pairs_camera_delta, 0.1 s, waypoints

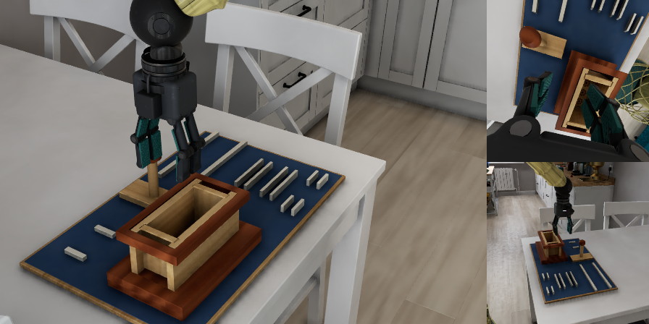R -116 -4 1032, -2 86 52, 85 28 -44, 64. Camera 1448, 2 -85 -52

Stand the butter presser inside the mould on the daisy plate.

position x=-36 y=-44 z=+75 rotation rx=+0.5 ry=-0.5 rz=+0.1 grip=-8
